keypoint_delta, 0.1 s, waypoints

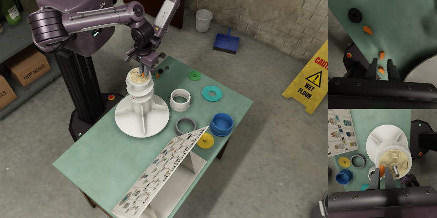R -61 845 788, 0 100 0, -79 0 61, 10. L -61 1158 1037, 0 100 0, 31 0 -95, 22. Base. Camera 1915, 2 82 58, 100 -2 0

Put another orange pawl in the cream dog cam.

R500500501497500501503500495 L500500500 B499499500
